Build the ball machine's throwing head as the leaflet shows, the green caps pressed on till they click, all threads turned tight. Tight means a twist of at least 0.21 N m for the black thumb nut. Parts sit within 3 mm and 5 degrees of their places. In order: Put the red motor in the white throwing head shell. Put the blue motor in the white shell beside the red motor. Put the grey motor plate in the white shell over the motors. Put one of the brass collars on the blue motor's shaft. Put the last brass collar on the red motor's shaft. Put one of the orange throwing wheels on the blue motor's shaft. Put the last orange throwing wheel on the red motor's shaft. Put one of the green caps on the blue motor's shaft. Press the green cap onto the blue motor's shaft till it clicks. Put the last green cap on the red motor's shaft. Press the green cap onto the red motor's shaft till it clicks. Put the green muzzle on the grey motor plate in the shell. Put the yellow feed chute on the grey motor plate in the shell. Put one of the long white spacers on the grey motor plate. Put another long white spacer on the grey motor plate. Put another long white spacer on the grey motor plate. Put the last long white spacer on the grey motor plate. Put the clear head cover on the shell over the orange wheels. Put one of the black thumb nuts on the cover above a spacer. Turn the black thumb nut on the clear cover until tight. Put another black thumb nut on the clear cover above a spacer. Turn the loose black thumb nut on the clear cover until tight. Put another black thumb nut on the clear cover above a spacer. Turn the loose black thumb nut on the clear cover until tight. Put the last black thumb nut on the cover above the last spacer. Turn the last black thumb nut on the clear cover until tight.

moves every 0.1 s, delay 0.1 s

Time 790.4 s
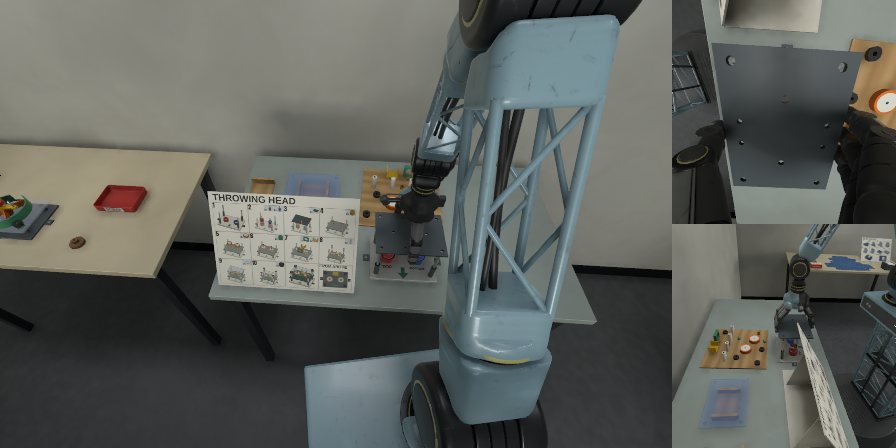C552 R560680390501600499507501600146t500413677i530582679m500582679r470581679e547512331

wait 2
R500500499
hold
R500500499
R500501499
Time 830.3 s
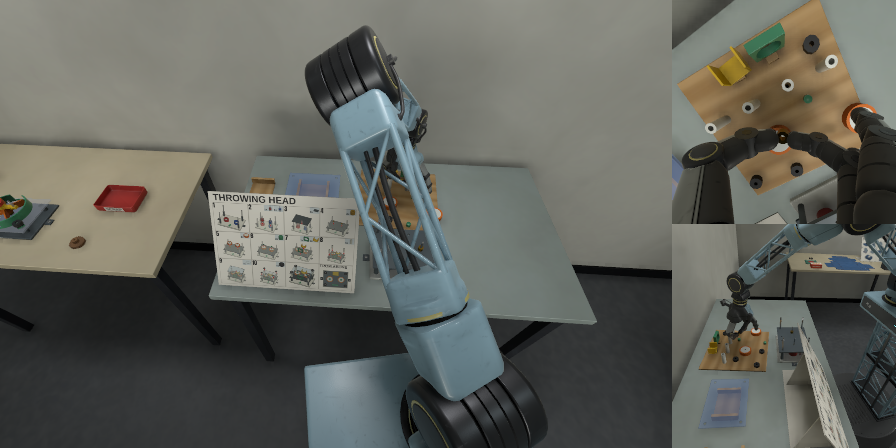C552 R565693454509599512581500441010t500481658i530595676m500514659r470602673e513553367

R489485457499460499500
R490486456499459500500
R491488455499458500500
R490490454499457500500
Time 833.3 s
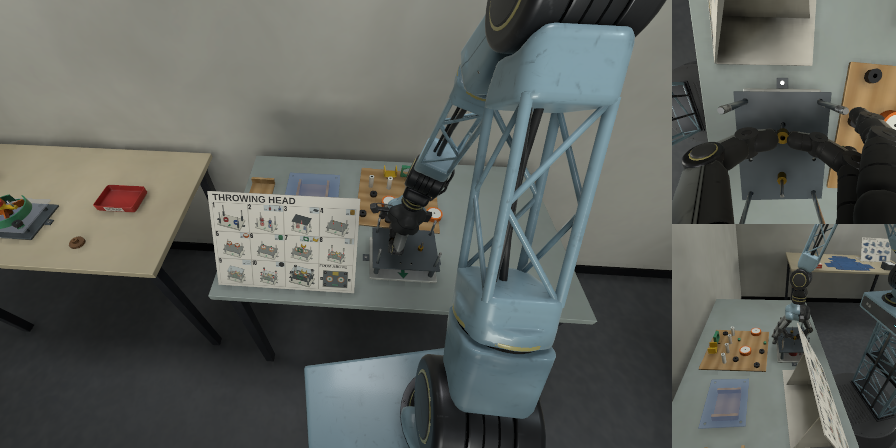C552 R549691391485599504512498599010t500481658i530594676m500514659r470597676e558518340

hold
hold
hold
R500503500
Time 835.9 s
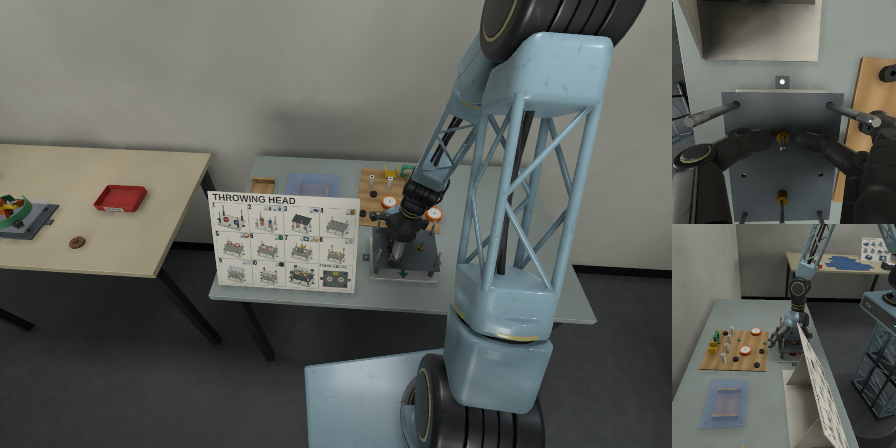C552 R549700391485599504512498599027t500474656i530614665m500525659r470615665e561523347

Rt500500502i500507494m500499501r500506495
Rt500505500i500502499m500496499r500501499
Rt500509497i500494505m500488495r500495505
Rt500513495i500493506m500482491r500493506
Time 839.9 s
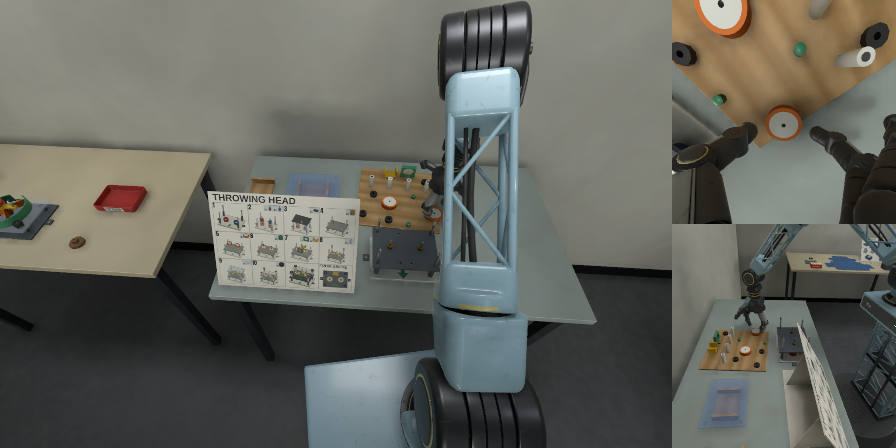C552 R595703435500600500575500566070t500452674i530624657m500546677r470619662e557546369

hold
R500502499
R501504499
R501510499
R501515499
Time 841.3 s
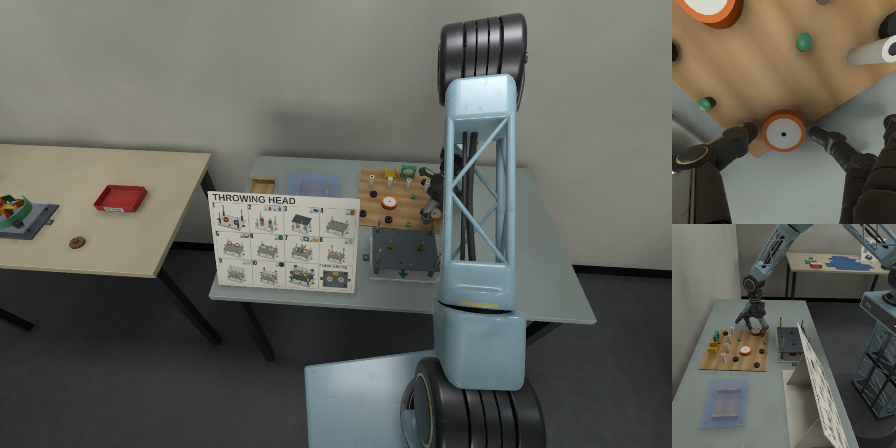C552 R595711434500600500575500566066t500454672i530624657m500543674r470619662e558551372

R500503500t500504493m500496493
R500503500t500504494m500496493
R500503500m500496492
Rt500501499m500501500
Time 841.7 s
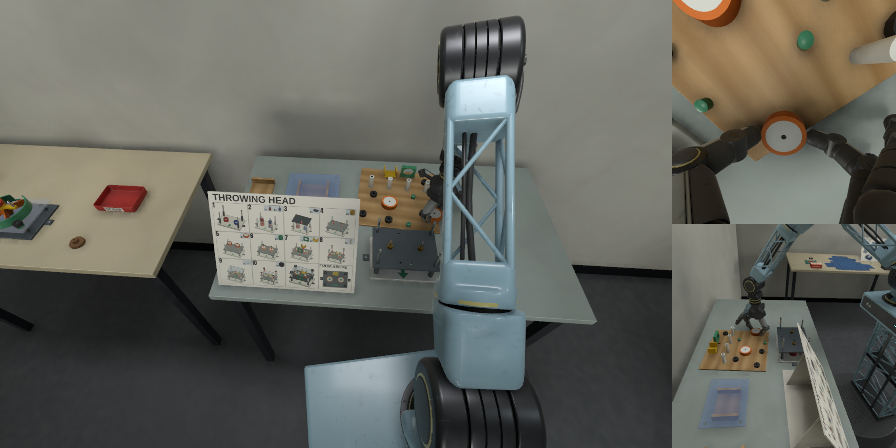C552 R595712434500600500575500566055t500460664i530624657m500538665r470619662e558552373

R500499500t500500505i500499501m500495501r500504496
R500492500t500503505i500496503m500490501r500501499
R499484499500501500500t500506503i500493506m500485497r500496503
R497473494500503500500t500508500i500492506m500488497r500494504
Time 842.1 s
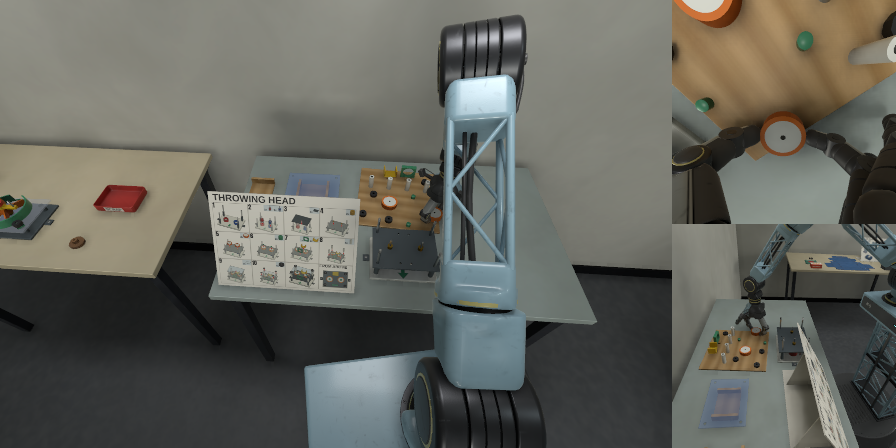C552 R595710434500600500575500566053t500459667i530622658m500535666r470617663e558551373

R493466486500506500500t500511495i500492506m500489494r500494504
R488459476500510499500t500511494i500492506r500497502
R484455468500513499500i500492505
R481454463500516499500i500492505r500502498
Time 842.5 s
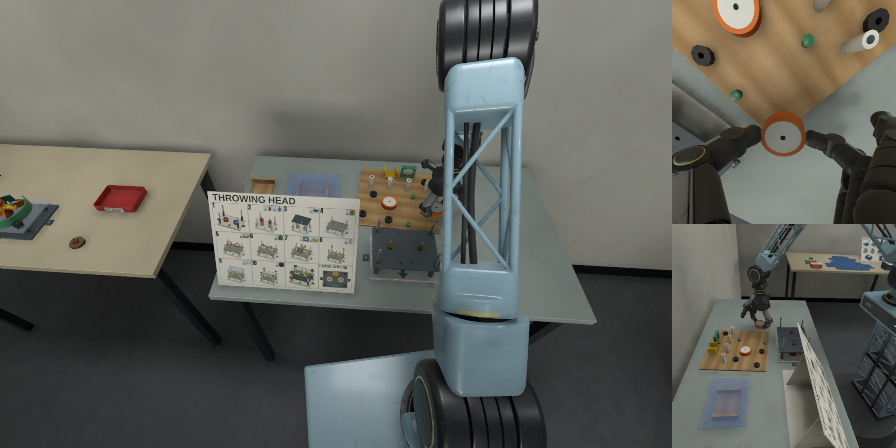C552 R591696427501600501582499557052t500461666i530613665m500535664r470606672e553540364

R481457460500517500500t500508497i500492505
R479464456499519500500
R477471452499521499500i500494504m500488497
R474484448499522499500i500494504e471476463
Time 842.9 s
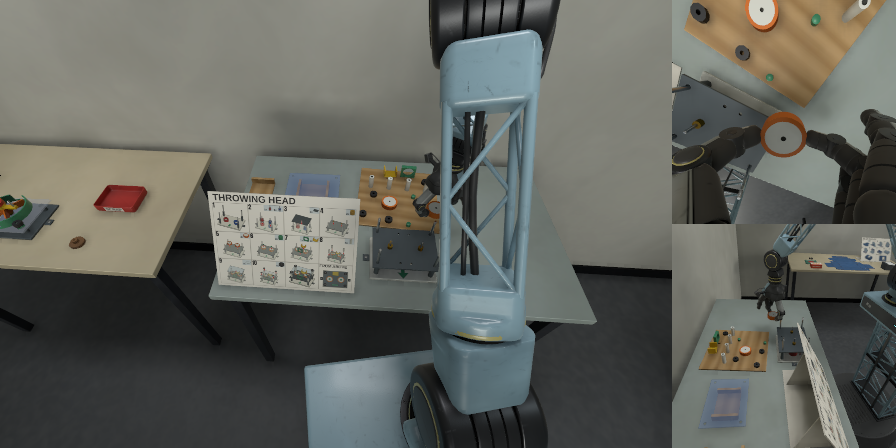C552 R583679410501600502594498534052t500461665i530605671m500536663r470602674e544523347

R474498448499522499500i500494504e474484471
R480513459499518499500i500493504
R487522472498512499500
R493524486498506500500
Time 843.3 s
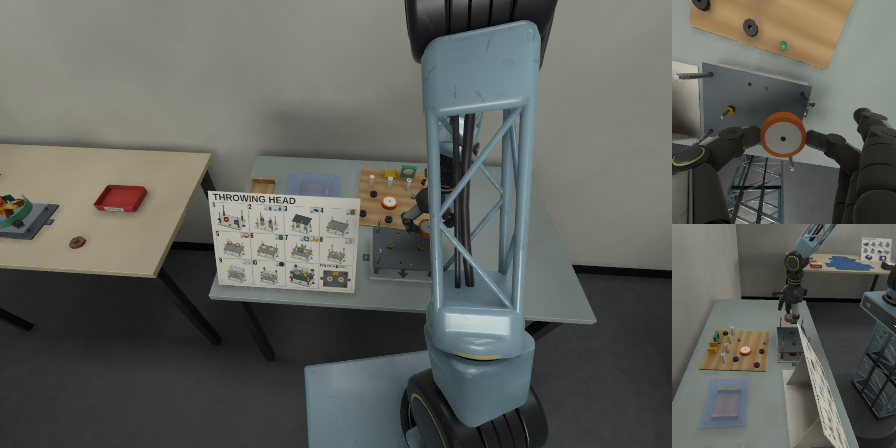C552 R574679391503600501600497506052t500460665i530598675m500536664r470602674e534515335

R497520495
R500513498
R500507499
hold
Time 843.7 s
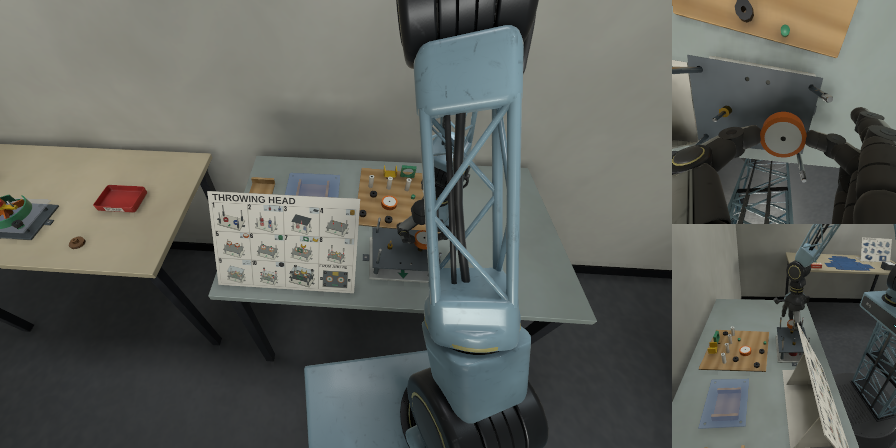C552 R572687389503600500600497503052t500460665i530596676m500536664r470602674e534519339

R500501500
hold
hold
hold
R501499500501500502500t500509497i500499500m500489498r500506496
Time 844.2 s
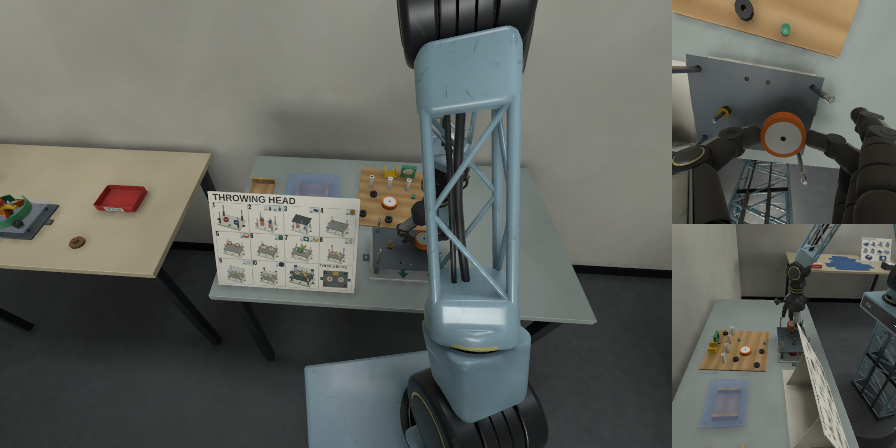C552 R572687389503600500600497503052t500460665i530596676m500536664r470602674e534519340

R501499501501500504500
R501500500
R500501500
R499502500
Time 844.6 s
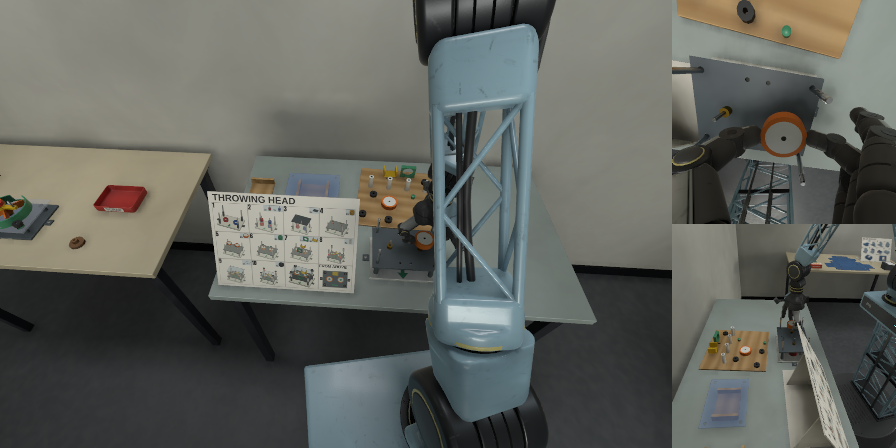C552 R572687389499600500600501503052t500461665i530595676m500536664r470603674e537519340

R500503500
R501504500
R500503500
hold
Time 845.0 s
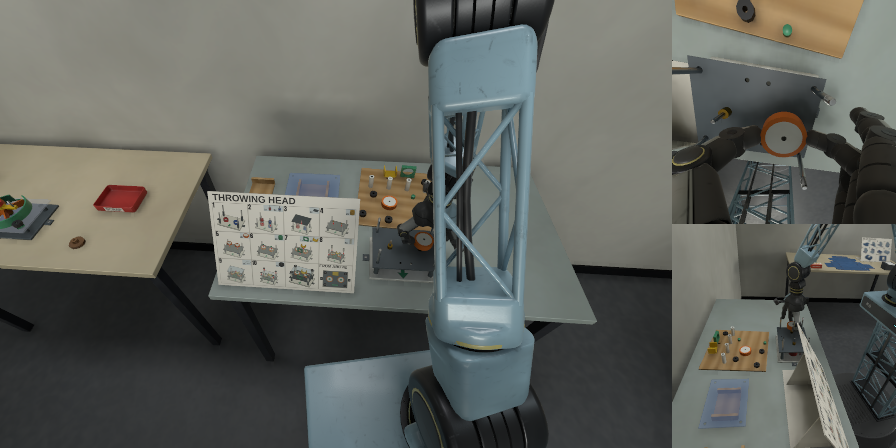C552 R572689389499600500600501503052t500461665i530595676m500536664r470603673e538519341

R500500500
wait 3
R500504500
R500509500
R500512500
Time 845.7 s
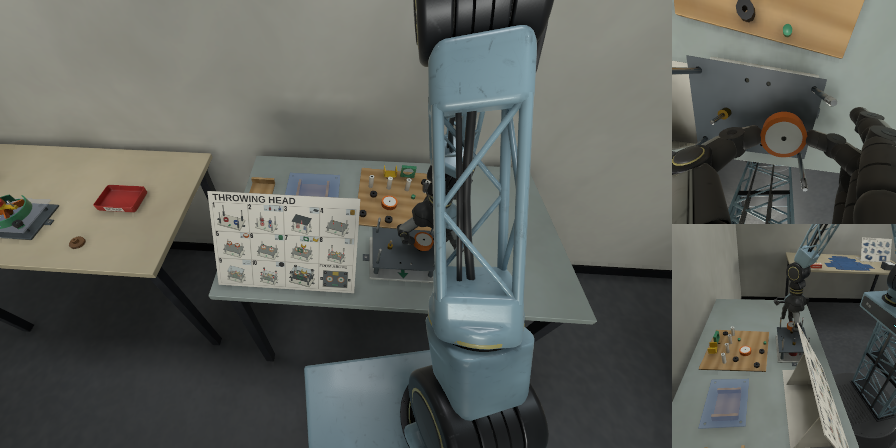C552 R572690389500600501600500503052t500461665i530595676m500536664r470603673e538520342

R500511500
R500508500501500500500
R501505500
R500502499
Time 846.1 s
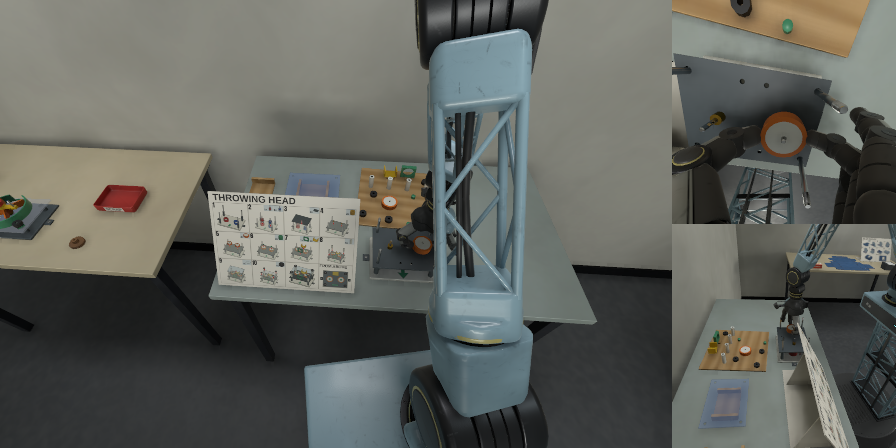C552 R572694389500600501600500503052t500461665i530595676m500536664r470603673e540522345

hold
hold
hold
Rt500504499m500494499r500503498
Rt500501500m500499500r500501500
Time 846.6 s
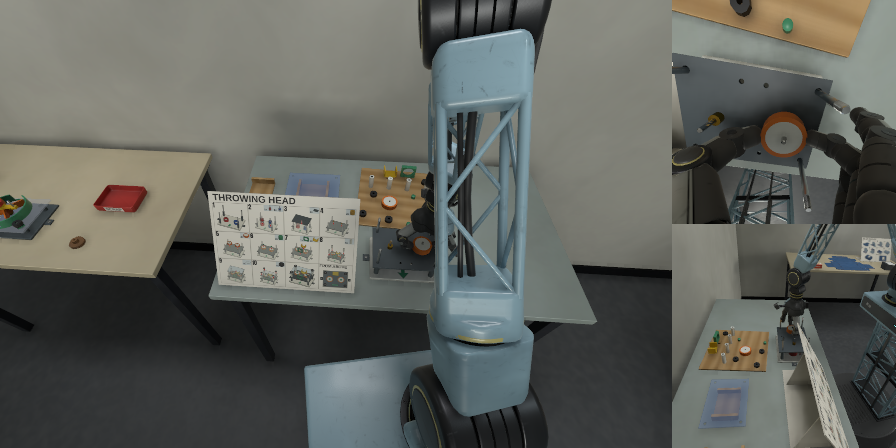C552 R572695389500600501600500503052t500461665i530595676m500536664r470603673e540522346

Rt500499501m500500501
Rm500501502
Rt500500502m500501503
Rt500499502i500502499m500501503
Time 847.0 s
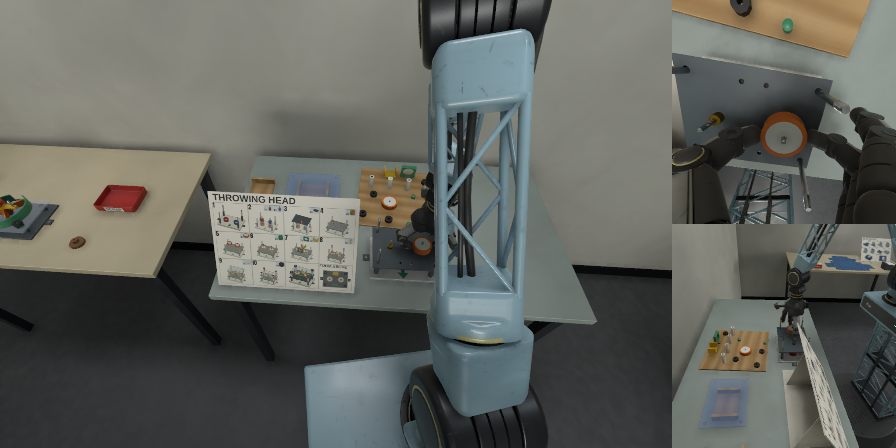C552 R572695389500600501600500503055t500460666i530595676m500538666r470603673e540522346

Rt500496507i500505497m500505509r500503498
Rt500492509i500516492m500506510r500512492
Rt500494507i500517491m500505507r500513491
Ri500520487r500511492
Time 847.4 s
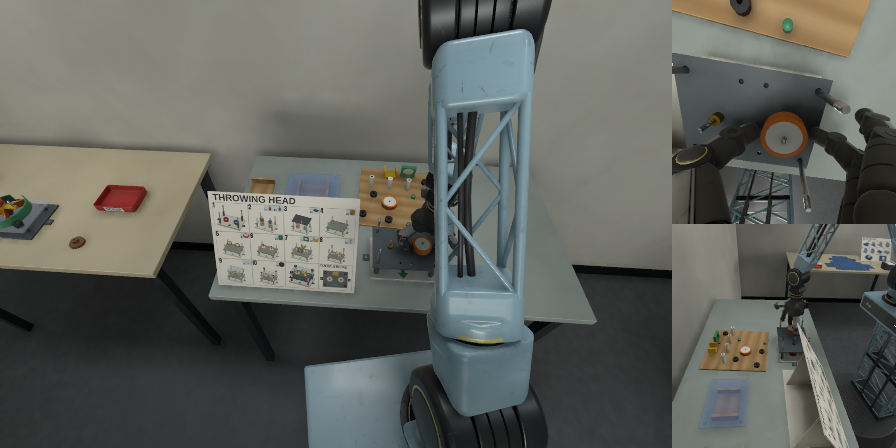C552 R572695389500600501600500503067t500454673i530604672m500545676r470610669e541522346

Ri500515489r500507494
Ri500512491
Rt500501499r500506495
Ri500503497
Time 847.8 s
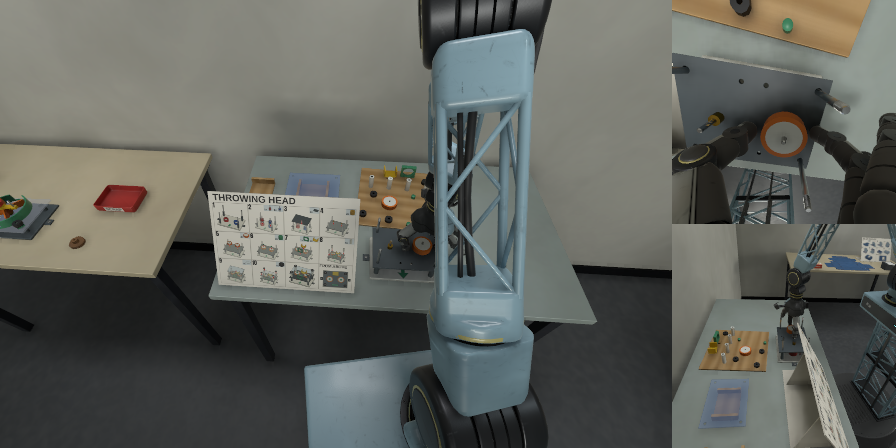C552 R572695389500600501600500503071t500451675i530623659m500545677r470614666e541522346

hold
Ri500502498r500505496
Ri500505496r500505496
Rr500505496
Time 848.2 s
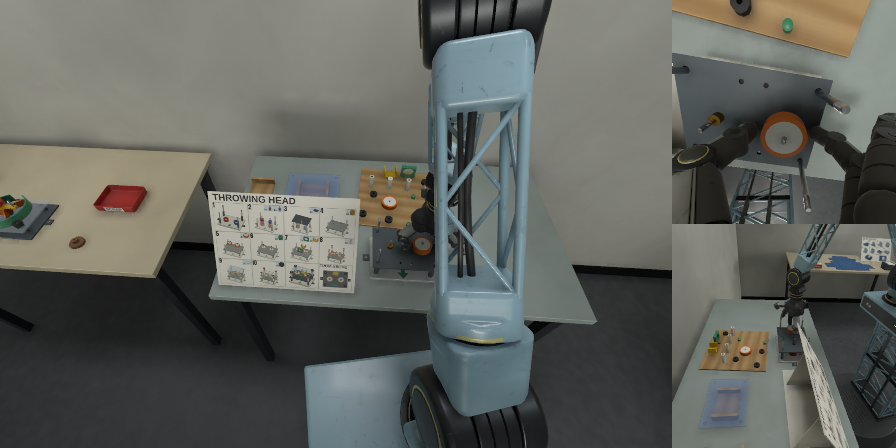C552 R572695389500600501600500503070t500452674i530621660m500545677r470618663e541522346

Ri500503497r500505495
R500499500r500504496
R500494500
R500488500r500505496
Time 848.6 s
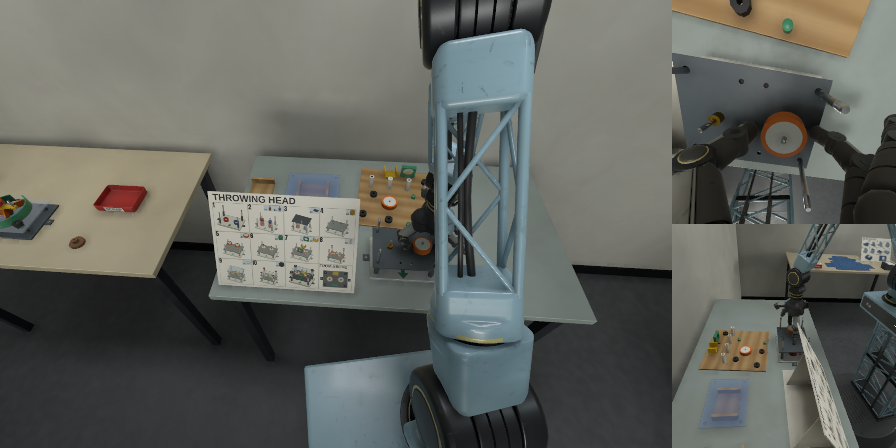C552 R572694389500600501600500503070t500452674i530625657m500545677r470621661e540522345

R500479500
R500469501
R497463510500502500500r500501499
R493462525501503500500
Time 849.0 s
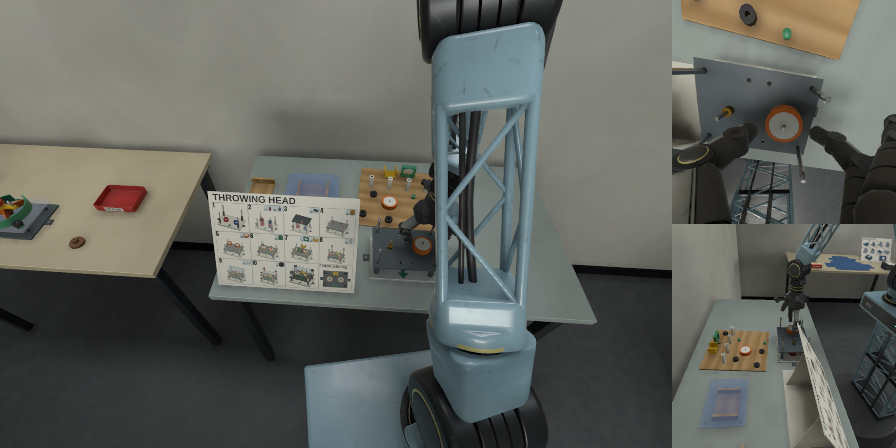C552 R572682390499600502600501502070t500452674i530625657m500545677r470625657e537516336

R489473541502505500500
R486488552503506500500
R484504556503507499500
R484513557504506499500
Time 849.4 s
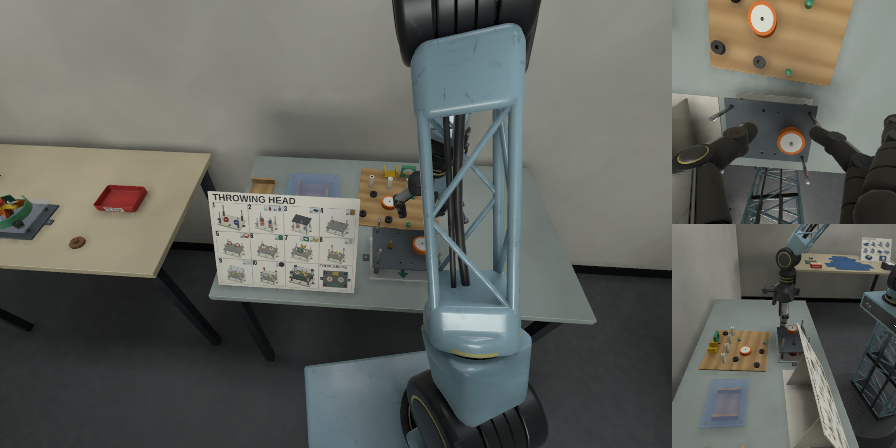C552 R568675407500600505600501495070t500452674i530625657m500545677r470625657e532517336

R485521554504506500500
R487528551505506500500
R487534548505506500500
R486537545504506499500
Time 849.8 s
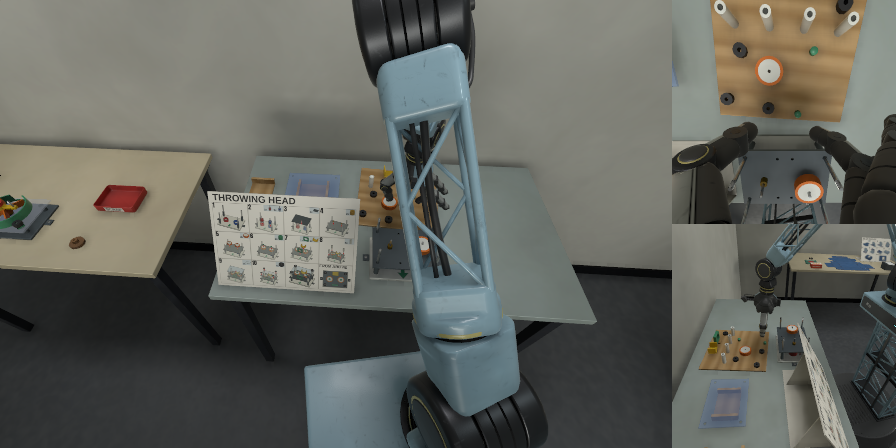C552 R562684430501600510599500486070t500452674i530625657m500545677r470625657e526529350

R489536540504505499500
R491532533504504500500
R494526524503503500500
R496520515502502500500
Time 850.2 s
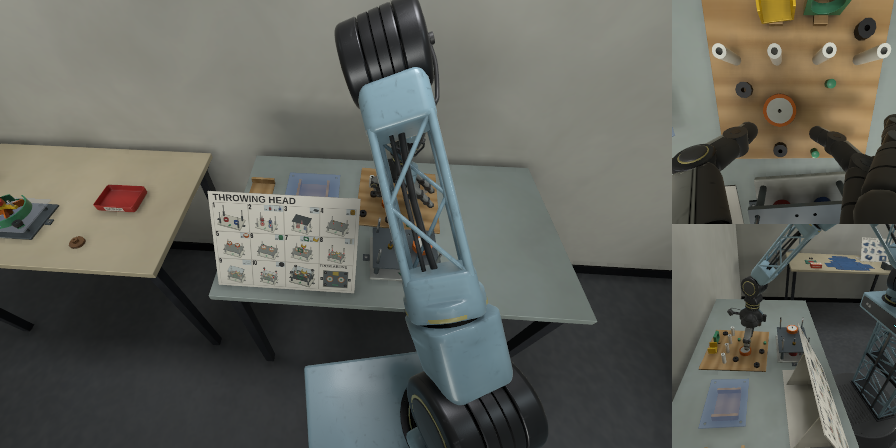C552 R557698445503599513598500479070t500452674i530625657m500545677r470625657e522544363

R498514508
R500509502
R501504500
hold
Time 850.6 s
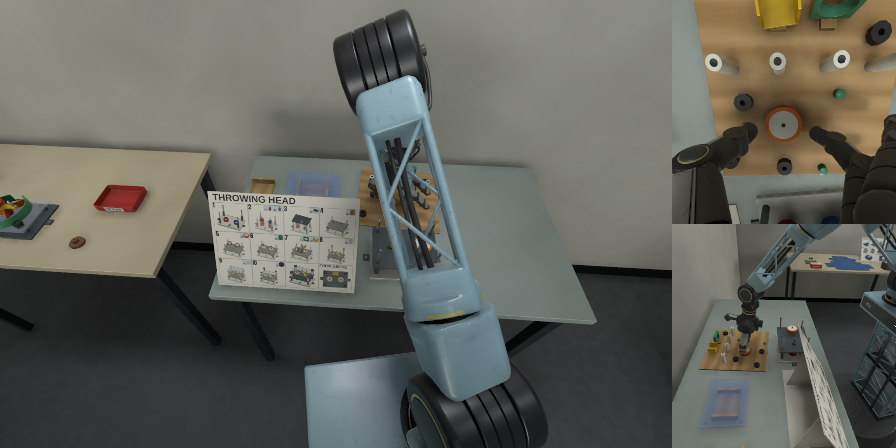C552 R556703449503599514598500478070t500452674i530625657m500545677r470625657e521550367

hold
R500500500
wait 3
R500502501
R500505501
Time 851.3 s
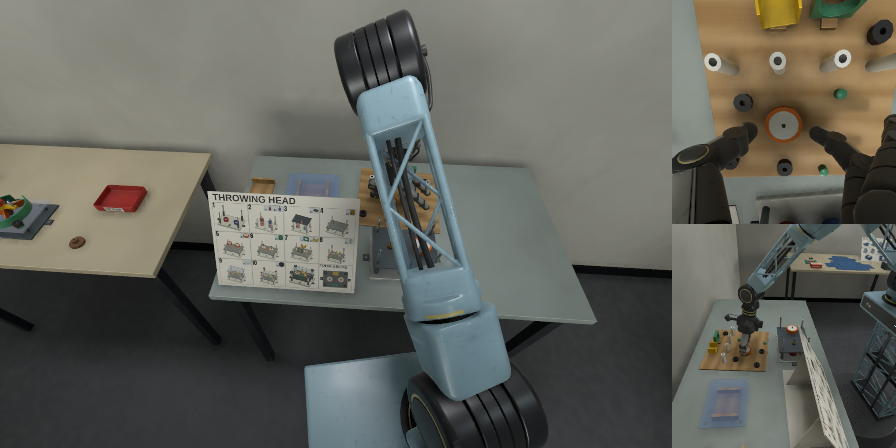C552 R557704449503599514598500478070t500452674i530625657m500545677r470625657e521550368

R500510501
R500514500
R500514500
R500511500
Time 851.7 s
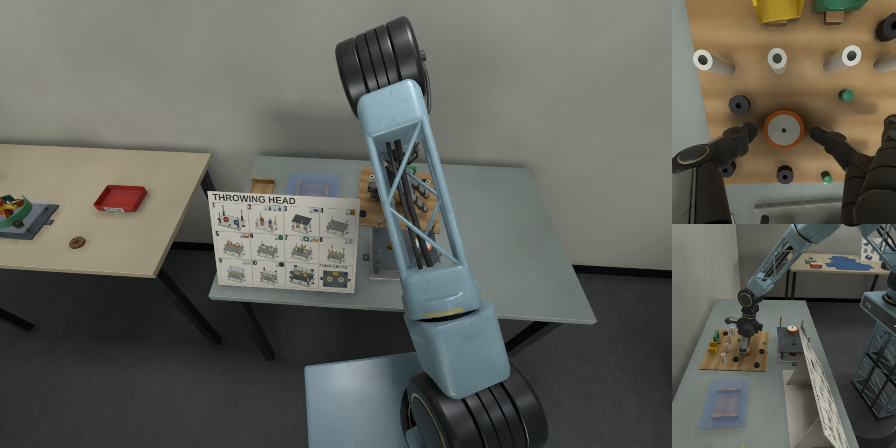C552 R557708449503599514598500478070t500452674i530625657m500545677r470625657e522552369

R500507500
hold
Rm500501501
hold
Rt500502498m500499498
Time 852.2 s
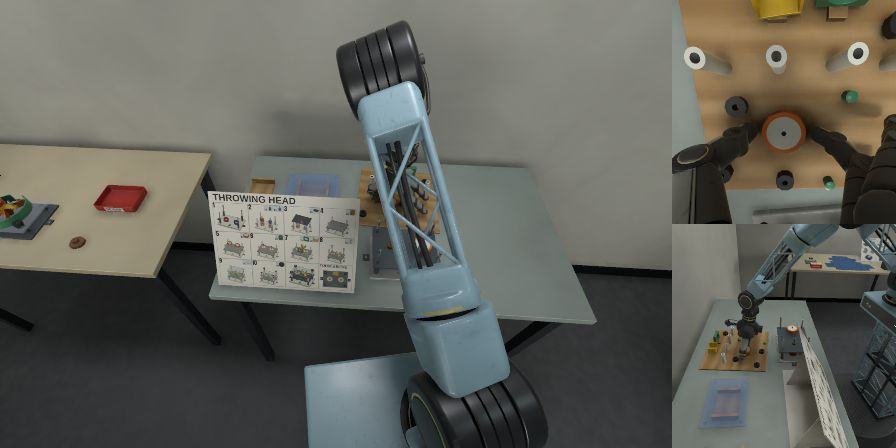C552 R557710449503599514598500478070t500452674i530625657m500545676r470625657e522554371

R500504499t500505493m500495493
R500505499t500505493
R500505499t500506492m500495492
R500504500t500505493m500496493
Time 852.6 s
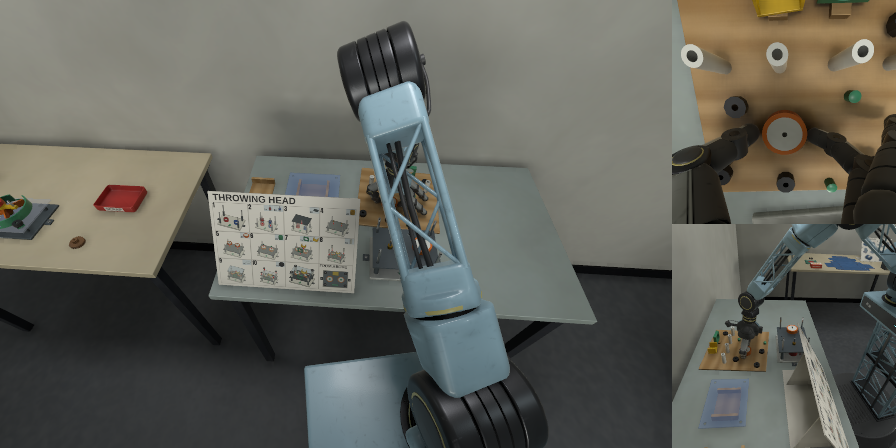C552 R556711449503599514598500478061t500456669i530625657m500540670r470625657e522554371

R501504500m500496493
R501503500m500498496
Rt500500504i500498502m500496501r500498501
R500499500t500503505i500493506m500491501r500494505
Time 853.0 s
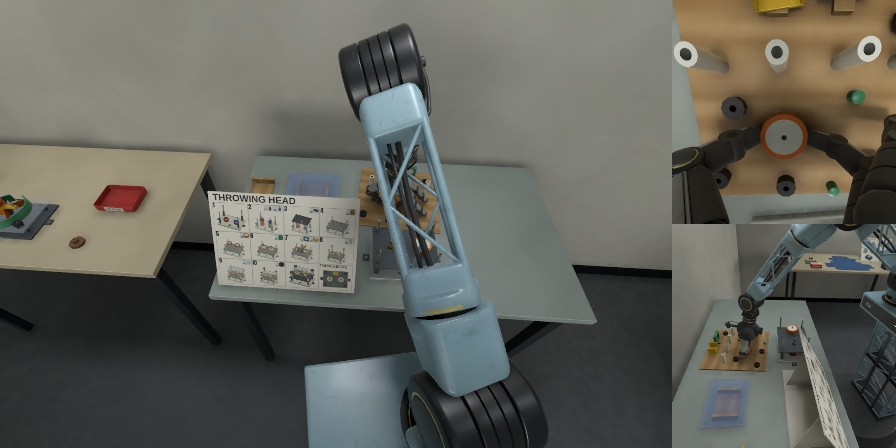C552 R556713449503599514598500478055t500460663i530625657m500538663r470625657e523555372

R500493500t500507504m500486499r500493506
R500487499i500492506r500492506
R499477494500495499500t500510496i500492506m500488494r500492506
R498469486500489499500i500492506r500492506
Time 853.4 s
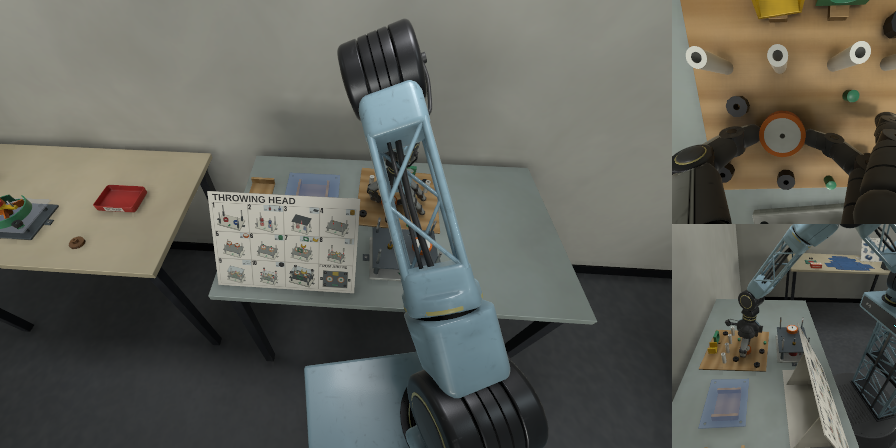C552 R556709448503599514598500479053t500459668i530617663m500534666r470616664e523553370

R497462475500480500500i500492505r500492505
R497459466500473500500i500492505r500492505e521454467
R497458461500469500500i500492505r500492505
R495460458499467500500i500492505r500492505
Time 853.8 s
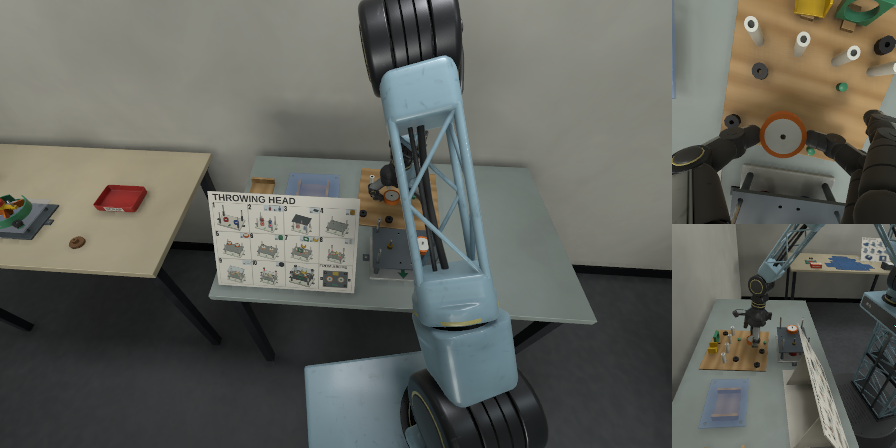C552 R555691435499599516599499516052t500460666i530606670m500536664r470606670e530533356

R495464456499465500500i500492505r500492505
R495469453499463500500i500493504r500493503
R494476449499460500500
R494484446499457499500
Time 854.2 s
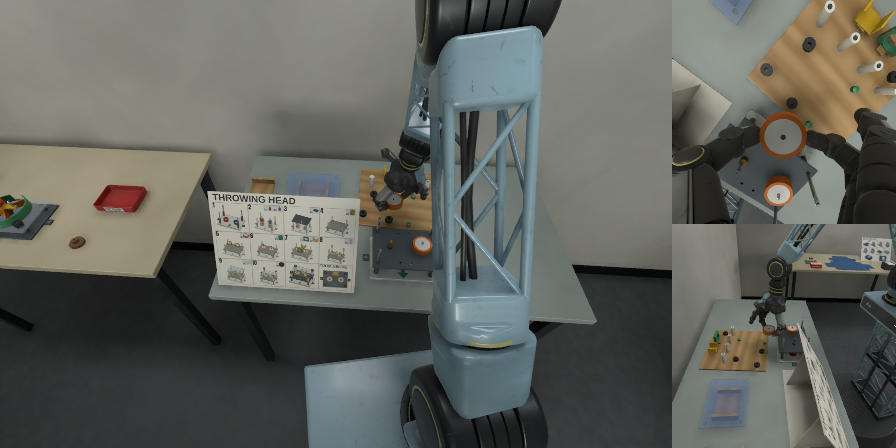C552 R552679418493599514581498558052t500460665i530599675m500535664r470598675e539520343

R494494445500456499500m500489497r500497501
R494503447499457500500
R495514459499467501500
R497523473499478501500
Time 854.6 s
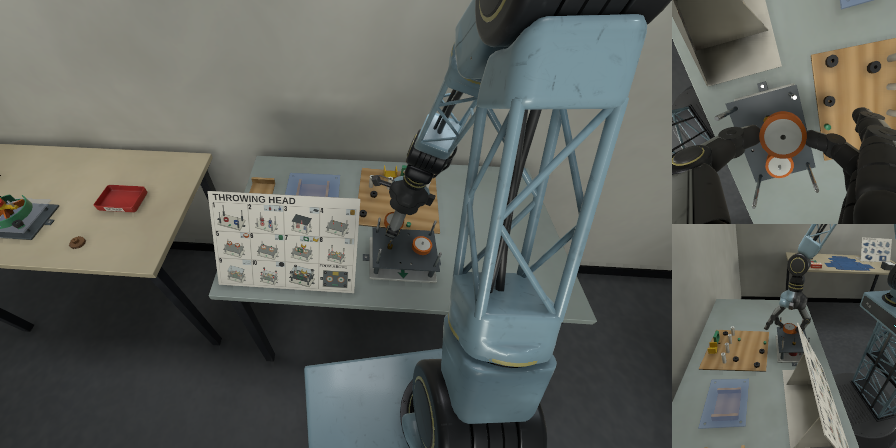C552 R550677396488599508532496595052t500460665i530598676m500535664r470595676e550511330

R499524487499489500500
R500519495499496500500
R499512498
R500507499
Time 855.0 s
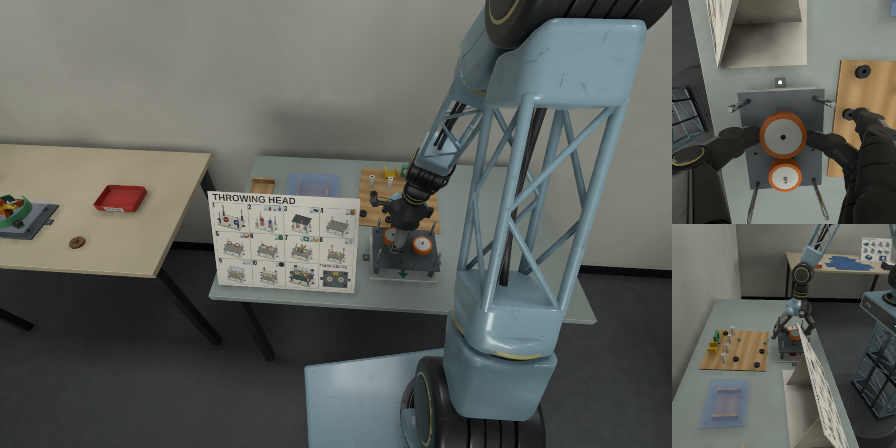C552 R549687391486599505518497598052t500460665i530598676m500535664r470595676e556515335

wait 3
R500500500
hold
hold
R500500501499500502500
R500500501498500504500t500510497i500499500m500490498
